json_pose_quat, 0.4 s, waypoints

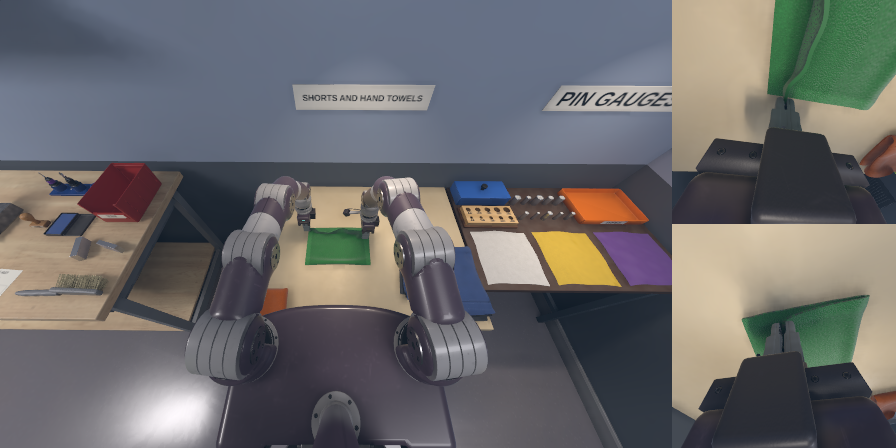R 527 -128 839, -9 0 -100, -100 0 9, 7. L 562 132 843, -9 0 -100, -100 0 9, 2. Base. Head 0 56. Camera 16 0 1690, 56 0 -83, 0 -100 0
{"right": {"position": [0.527, -0.128, 0.839], "rotation": [0.032, 0.706, -0.707, -0.031], "gripper": 0.007}, "left": {"position": [0.562, 0.132, 0.843], "rotation": [0.033, 0.708, -0.705, -0.030], "gripper": 0.002}, "base": [0.000, 0.000, 0.000], "head": [0.002, 0.979]}

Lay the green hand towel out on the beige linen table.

{"right": {"position": [0.531, -0.128, 0.829], "rotation": [0.030, 0.706, -0.707, -0.029], "gripper": 0.006}, "left": {"position": [0.568, 0.132, 0.829], "rotation": [0.030, 0.708, -0.706, -0.028], "gripper": 0.000}}
